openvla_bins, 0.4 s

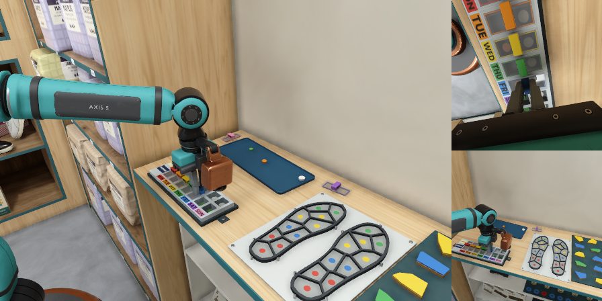R -69 99 884, 7 89 46, 81 -32 49, 13. Camera 523, -7 -89 -46

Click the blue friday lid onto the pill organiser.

128 132 131 128 128 128 0
